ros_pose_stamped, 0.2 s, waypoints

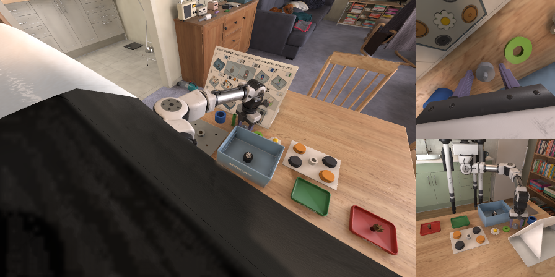R 759 236 15, 0 0 -100, -31 -95 0, 58. Base. Camera 230 47 588, 49 39 -78, 62 -78 0
pose: {position: {x: 0.7593, y: 0.2359, z: 0.0147}, orientation: {x: -0.988, y: 0.155, z: -0.002, w: 0.001}}
gripper: {position: 0.0578}
base: {forward: 0.0000, left: 0.0000, turn_left: 0.000}

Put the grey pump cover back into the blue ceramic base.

pose: {position: {x: 0.7593, y: 0.2360, z: 0.0150}, orientation: {x: -0.988, y: 0.155, z: -0.002, w: 0.001}}
gripper: {position: 0.0178}
